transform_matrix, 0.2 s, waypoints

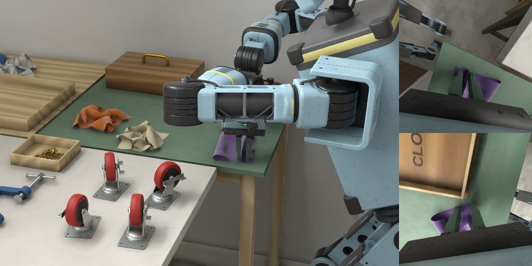R 377 -138 876, 0 0 -100, -95 -30 0, 24. L 321 72 877, 1 0 -100, 96 29 1, 14. Base. Camera -161 1634 1748, 33 -84 -44, -93 -37 1
right matrix: 0.297 -0.955 -0.001 0.377 -0.955 -0.297 0.001 -0.138 -0.001 0.000 -1.000 0.876; gripper: 0.024
left matrix: -0.293 0.956 0.006 0.321 0.956 0.293 0.001 0.072 -0.001 0.006 -1.000 0.877; gripper: 0.014
base: 0.000 0.000 0.000

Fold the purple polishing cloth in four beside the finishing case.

right matrix: 0.298 -0.955 -0.001 0.373 -0.955 -0.298 0.000 -0.140 0.000 0.001 -1.000 0.876; gripper: 0.031
left matrix: -0.292 0.956 0.008 0.317 0.956 0.292 0.001 0.070 -0.002 0.007 -1.000 0.877; gripper: 0.036
